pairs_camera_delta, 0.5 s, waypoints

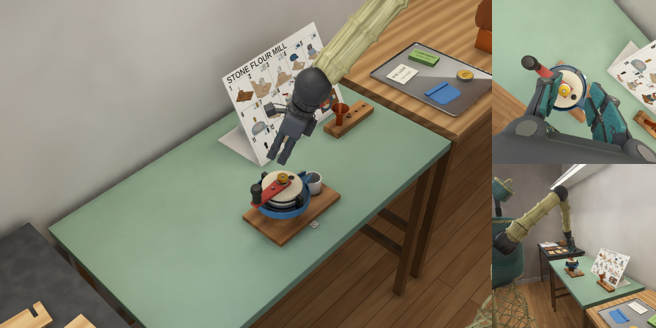R 91 -40 1572, -27 60 75, 34 -67 66, 50. Base. Camera 1299, -3 -73 -69

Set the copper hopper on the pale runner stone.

position x=+63 y=-59 z=+88 rotation rx=-1.0 ry=+4.7 rz=+5.9 | base forward=+0 left=+0 turn_left=+0.0
